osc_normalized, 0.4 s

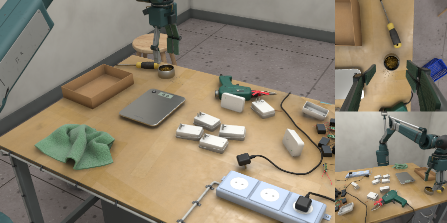R 997 -631 100, -2 0 -100, 66 -75 -1, 100. Camera -624 -349 856, 83 -14 -53, -20 -98 -5

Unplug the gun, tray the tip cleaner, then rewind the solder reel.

[0.007, 0.003, -0.006, 0.008, 0.004, -0.002, -0.22]
